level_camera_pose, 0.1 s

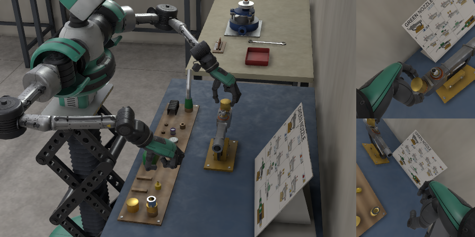R -69 925 1201, 0 100 -1, 97 0 23, 27, tips 16 17 107, 16 76 107, 6 44 74, -10 40 66, -21 39 60. L 153 986 1703, 0 100 -4, -94 2 35, 47, tips 15 -16 124, 23 -78 126, 6 -77 126, -10 -39 65, -21 -40 58. Base. Camera 1969, -2 53 85, 100 3 0
R483731550500600499597500523027t500500500i500500500m500500500r500500500l500500500 L538746676500600496406502535047t500500500i500500500m500500500r500500500l500500500 B500500500

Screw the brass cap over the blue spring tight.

Rt499500500 L538746675502600496400503508047r500500501l500500501
